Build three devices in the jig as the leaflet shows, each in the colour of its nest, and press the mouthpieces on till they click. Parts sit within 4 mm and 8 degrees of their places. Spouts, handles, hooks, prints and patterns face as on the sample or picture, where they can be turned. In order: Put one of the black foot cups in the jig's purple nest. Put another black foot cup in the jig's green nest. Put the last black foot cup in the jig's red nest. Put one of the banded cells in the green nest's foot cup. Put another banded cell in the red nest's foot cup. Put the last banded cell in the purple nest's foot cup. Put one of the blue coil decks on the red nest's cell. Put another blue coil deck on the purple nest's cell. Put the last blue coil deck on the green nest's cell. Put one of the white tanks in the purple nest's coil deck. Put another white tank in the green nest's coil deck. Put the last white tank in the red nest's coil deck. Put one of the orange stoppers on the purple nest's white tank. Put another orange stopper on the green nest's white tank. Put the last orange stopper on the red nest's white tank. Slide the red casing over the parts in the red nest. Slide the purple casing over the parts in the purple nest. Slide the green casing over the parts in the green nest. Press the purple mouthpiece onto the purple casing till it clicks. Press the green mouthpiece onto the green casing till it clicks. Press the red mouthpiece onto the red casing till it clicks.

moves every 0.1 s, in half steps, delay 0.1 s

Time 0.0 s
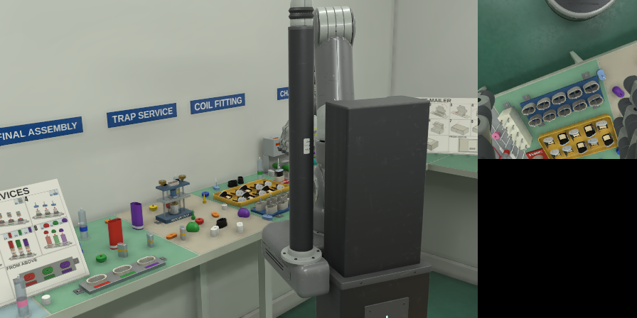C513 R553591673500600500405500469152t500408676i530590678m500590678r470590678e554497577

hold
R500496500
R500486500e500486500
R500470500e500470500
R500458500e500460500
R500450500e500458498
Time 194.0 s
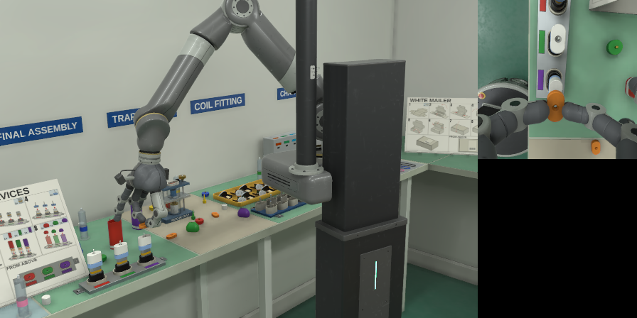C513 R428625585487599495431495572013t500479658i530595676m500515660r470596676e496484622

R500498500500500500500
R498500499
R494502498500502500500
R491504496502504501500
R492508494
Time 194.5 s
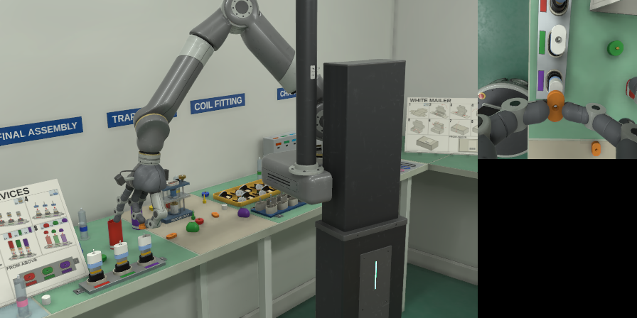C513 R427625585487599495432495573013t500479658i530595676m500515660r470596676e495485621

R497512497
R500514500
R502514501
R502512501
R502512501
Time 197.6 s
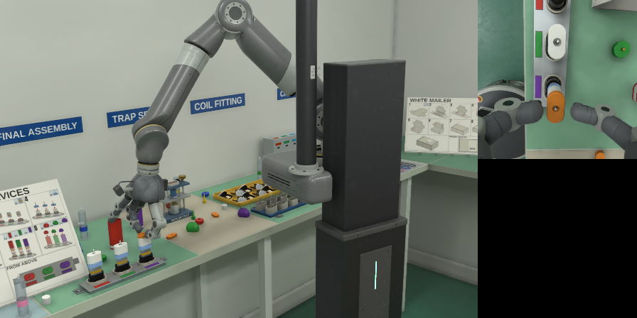C513 R426630585487599495432494573030t500472657i530624657m500525660r470623658e492487619

R520458519500486500500
R545470544500474500500
R563490563500466500500
R567504568501464503500
R564512570501464503500
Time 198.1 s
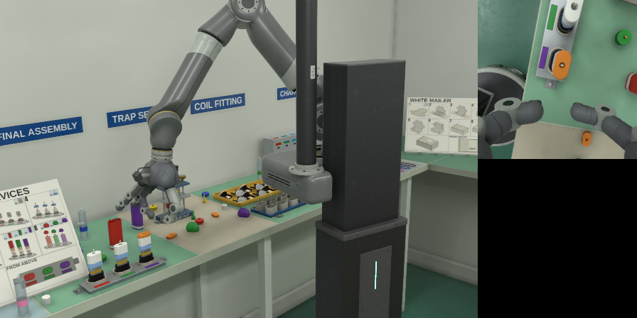C513 R439625597487599493416493554030t500472657i530624657m500525660r470624657e503479630

R560516574500464500500
R556516579500464500500e530498570
R552514580500464500500
R548514582502464501500
R543516585502464501500
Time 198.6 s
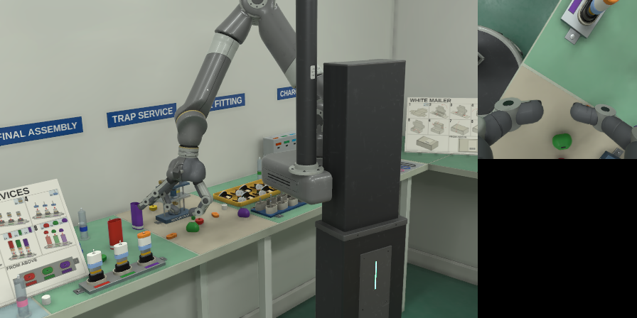C513 R452628616488599489404491525030t500472657i530624657m500525660r470625657e511478644

R542516586500464500500
R540516588500464500500
R537516589500464500500
R533516589500464500500
R529514592499464502500
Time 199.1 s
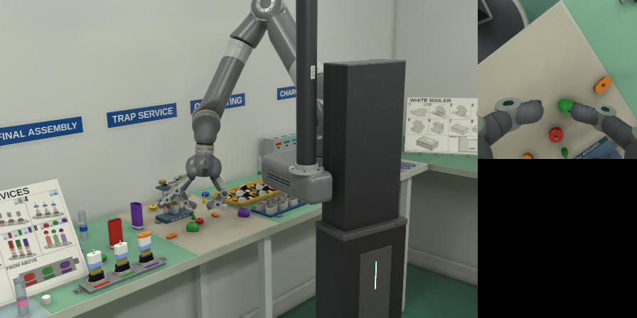C513 R464633642492599486401490487030t500472657i530624657m500525660r470625657e523483668

R525514592501464503500
R520516593502464501500
R514516592500464500500
R509518594500464500500
R507524594501464503500
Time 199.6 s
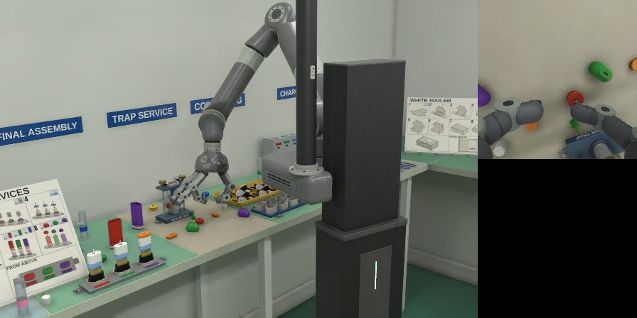C513 R469637668496598483412488454030t500472657i530624657m500525660r470625657e535493686

R506532576501468503500
R504542549500474500500e501548539
R501538524500484500500e491536527
R499520508e492514510
R500502500e496500498
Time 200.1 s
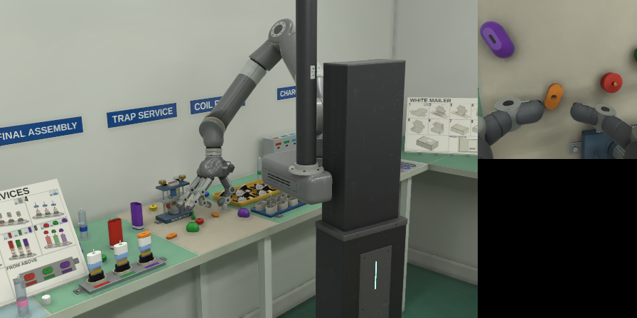C513 R470646680498598481423486437030t500472657i530624657m500525660r470625657e537503695

Re499498497
hold
R500508500
R501524498
R501534498
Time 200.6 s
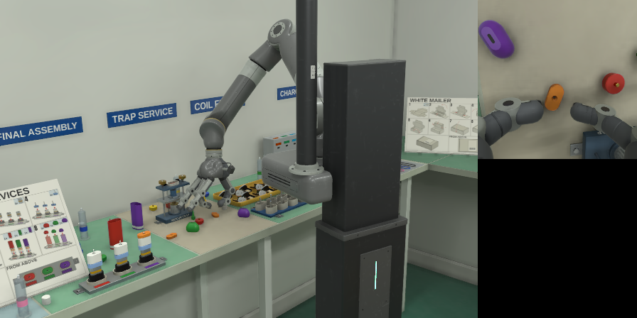C513 R470648680498598482423487438030t500472657i530624657m500525660r470625657e535505696

R502534501
R502524501
hold
R500502500502498501500
hold
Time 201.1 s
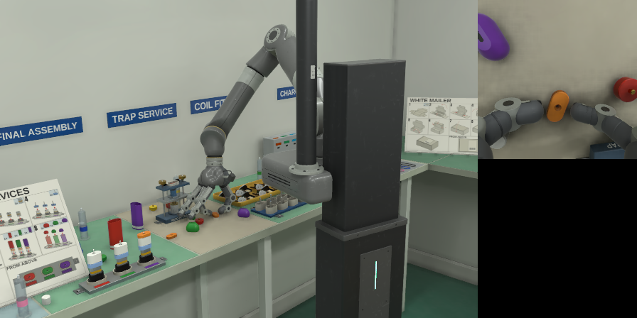C513 R471653680498598482423487437030t500472657i530624657m500525660r470625657e533508697

R500500500500500500500
R500500500t500508501m500492500
Rt500501500m500498499
Rt500503499i500498502m500496498r500496503
Rt500504498i500494505m500494497r500493506
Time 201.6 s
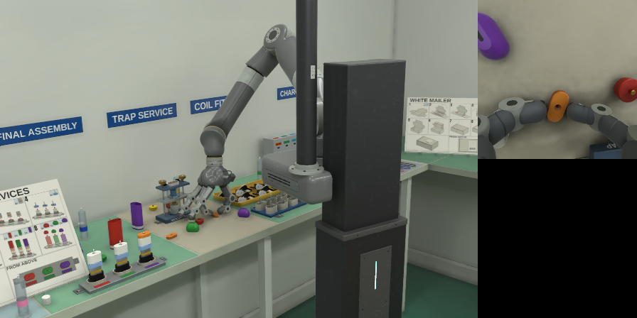C513 R471653680498598482423487437022t500475658i530624657m500521659r470624657e533507697

Rt500505498i500491508m500492497r500493506
Rt500501501i500502498m500499502r500503497
Rt500498502m500503503
Rt500500501i500505496m500500501r500504496
Rt500503499i500497502m500495498r500496503
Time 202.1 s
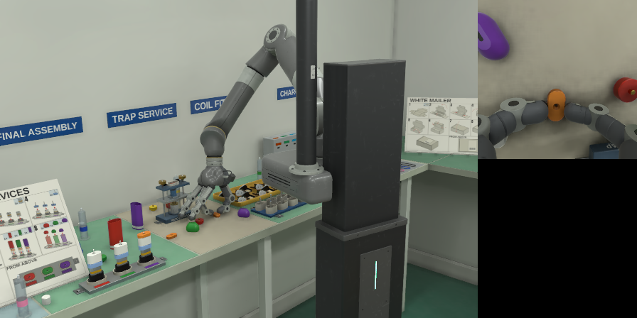C513 R471653680498598482423487437018t500477658i530623658m500519660r470623658e533508697

Rt500504498i500493506m500494497
Rt500505498i500492506m500494498r500494505
Ri500492506m500494498r500493505
R498490499500498500500t500505498i500492506m500493497r500492506
R499472497500496500500i500492505m500492496r500492505
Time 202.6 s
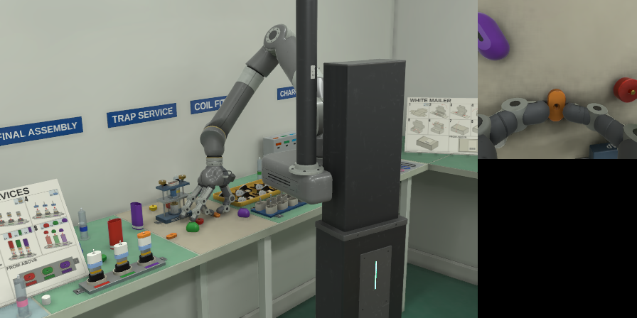C513 R470653680498598482424487437014t500479657i530613666m500516659r470614665e533507697

R490454481501490498500t500505498i500492505r500492505
R477444456501478498500i500492505r500492505
R463444433501468498500i500492505m500492496r500493504
R457448424501464498500i500493504r500493504
R456452417501462498500i500496502r500493504e462486471
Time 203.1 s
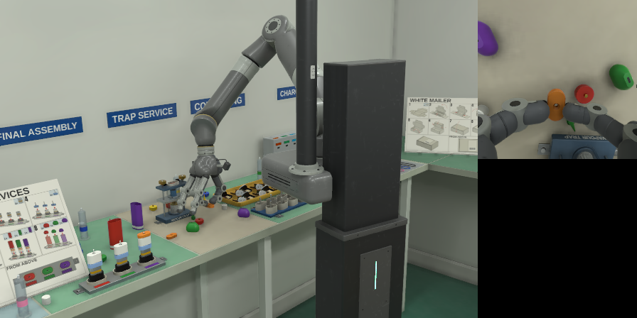C513 R464639667503599483440488421014t500479657i530601674m500516659r470603672e529499689

R455456415501462498500e458490472
R453458414501464498500i500498501r500494503e454492470
R452460416503464499500
R453462414502464501500
R452464411500462500500
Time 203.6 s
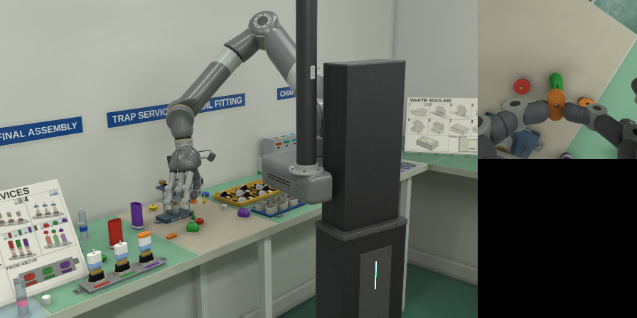C513 R452628646509599487468491406014t500479658i530598675m500516659r470596676e519497682

R452468411501462498500
R452474411501464498500
R451476409502464501500
R452478407502464501500
R452484407502464501500
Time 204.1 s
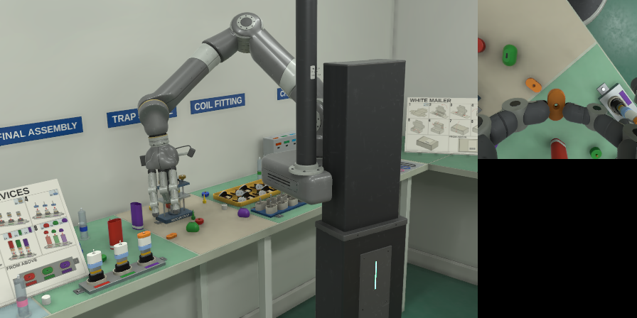C513 R438620618514599493506492400014t500479658i530598676m500516659r470595676e499499667

R450488406502462501500e436528450
R449492408501462503500
R452496407501464503500
R452500407502464501500
R450502406502464501500
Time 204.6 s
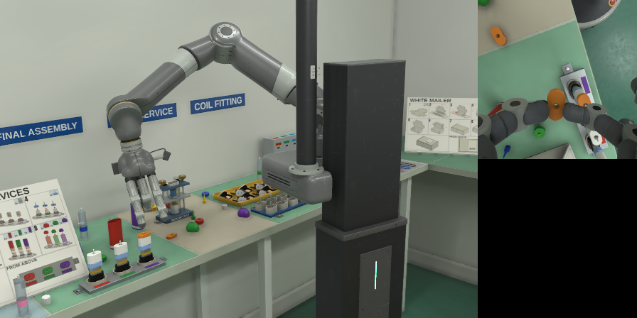C513 R424618593515599500541494409014t500479658i530598676m500516659r470595676e482507650

R451506409501464503500
R455510410501464503500
R460520423501468503500
R471532445501474503500
R484528472499484502500
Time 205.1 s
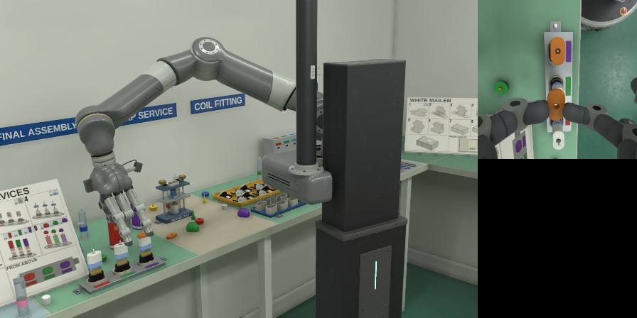C513 R412623571513599506567495426014t500479658i530598676m500516659r470595676e470518630

R496514490499494502500
hold
hold
hold
hold
hold
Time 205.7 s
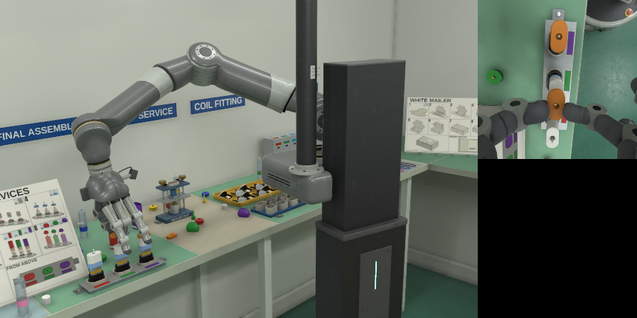C513 R412624570512599506569496428014t500479658i530598676m500516659r470595676e470519629

R499498502
hold
R499498502
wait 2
R507504503502502501500
R513506505504502502500e502498505
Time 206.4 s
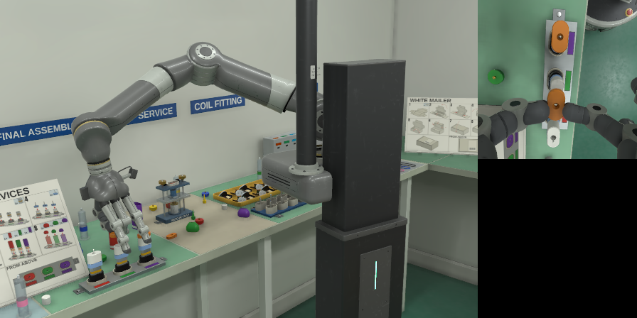C513 R412624570512599506569496428014t500479658i530598676m500516659r470595676e470519629

R509510504504502502500e500502504
R504512502e497506501
R500514500
R500514500
R502512501
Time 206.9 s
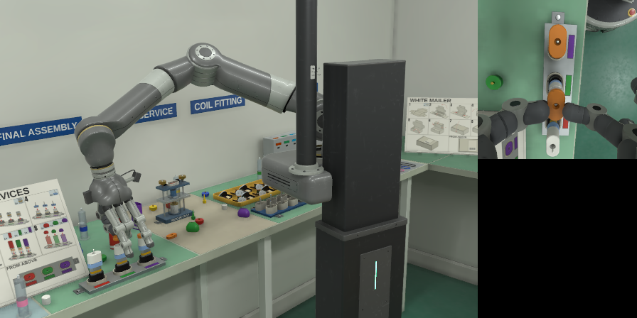C513 R413627571512599508568498427014t500479658i530598676m500516659r470595676e469520629

R502512501
R499512502
R499516502
R500520500
R500520500
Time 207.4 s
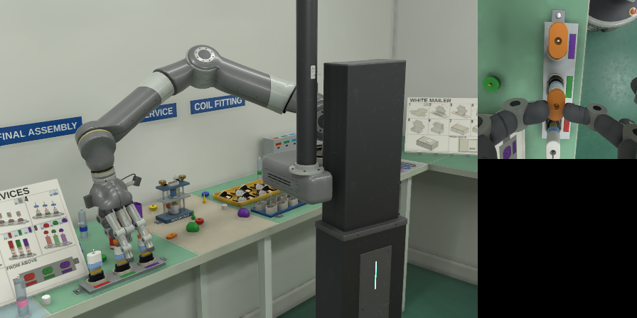C513 R413630571512599508568498427014t500479657i530598676m500516659r470595676e469521629

R502514501
hold
R502506501
R502502501
hold
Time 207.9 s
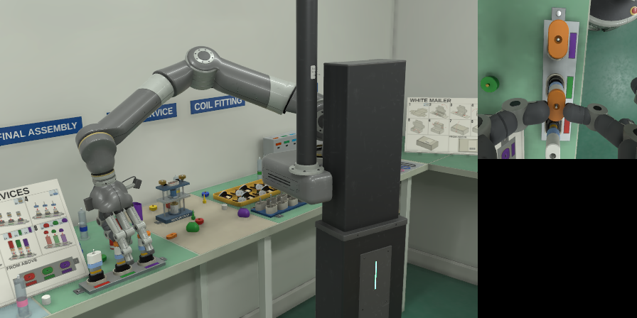C513 R413631571511599508568498427014t500479657i530598676m500516659r470595676e468522629

hold
Rt500504499m500493497
Rt500501500m500497499
Rt500499500m500501500
Rt500498500m500502500
Rt500496500m500504500
Rt500495500m500505500
hold
R500498500i500513492m500503501r500514493
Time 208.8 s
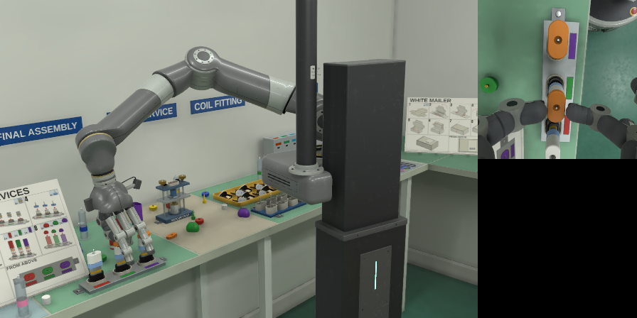C513 R413632571512599508568498427023t500475657i530598676m500521659r470595676e468522629

Ri500516490m500502501r500517491
Rt500500501i500516490m500502501r500520488
Rt500500501i500515489r500516489
Ri500512491r500513490
R501496503i500509493
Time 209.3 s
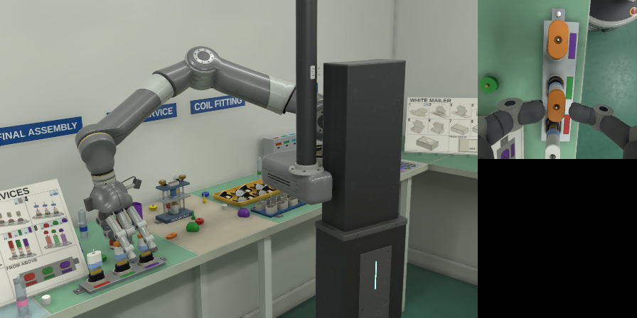C513 R413631571512599508568498427026t500474658i530620661m500523660r470620661e468522629

R502476505i500505496r500505496
R505458513499500502500
R518456542497500503500
R531468573
R537482595495500502500e542462586
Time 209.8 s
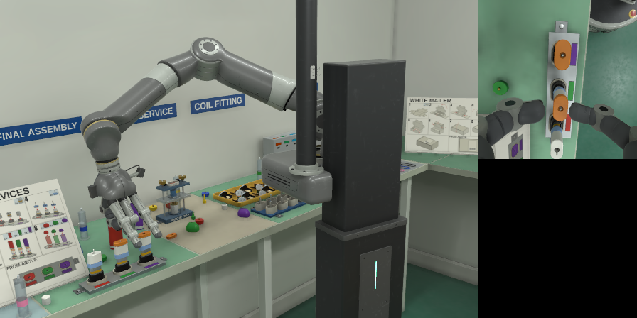C513 R417623580510599506568498427026t500474658i530624657m500523660r470625657e474513638

R540496598495500502500e546472592
R539508600495502502500
R540516598495502502500
R539524596496502500500
R539532596496500500500
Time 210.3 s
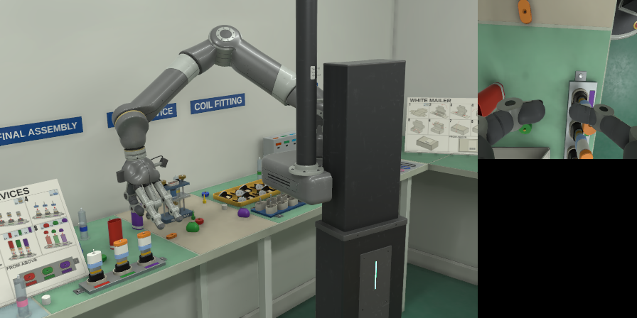C513 R426625604507600502568496426026t500474658i530624657m500523660r470625657e485507657

R536540592495500502500
R535546590495502502500
R534552585497502503500e536518560
R529556577497500503500
R522556552
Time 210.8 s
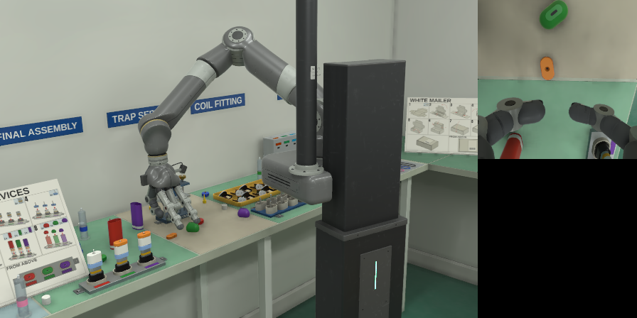C513 R436639630505600497567494426026t500474658i530624657m500523660r470625657e498510677

R512550529497500501500
R504532510
hold
hold
hold
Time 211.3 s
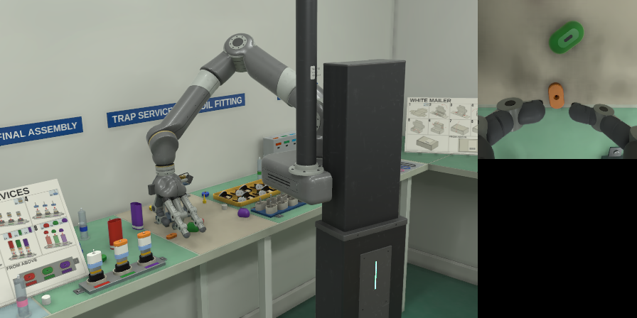C513 R438646634504600495567494426026t500474658i530624657m500523660r470625657e498514680

R501516498
R501532498
R501536498
R500530500
R502516501
